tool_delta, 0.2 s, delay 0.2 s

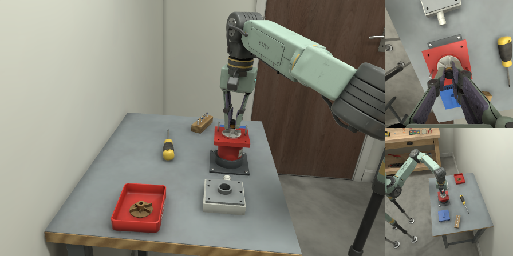R 125 339 768, -1 100 1, -94 -1 33, 13. Base. Camera 473, 2 43 90, 100 -4 0

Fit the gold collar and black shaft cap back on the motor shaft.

R501500500500500500515
